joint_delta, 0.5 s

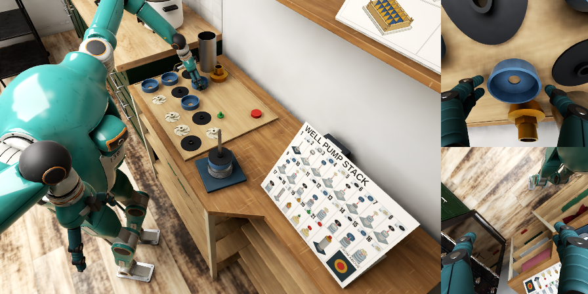R joints -12 104 59 126 -57 108 138, 254 -360 1135, 0 -1 -100, 0 100 -1, 126, tips 0 -75 146, 12 74 147, -12 74 147. L joints 84 117 -117 108 -94 26 121, 318 603 838, 33 11 -94, -32 95 -1, 102, tips 0 60 146, 12 -59 147, -12 -59 147. Torso joints 469. Base. Camera 558 -613 1730, -7 66 -75, 99 10 -1

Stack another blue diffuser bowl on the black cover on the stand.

L490485492492488481516497t500495500i500504500m500504500 B500500500
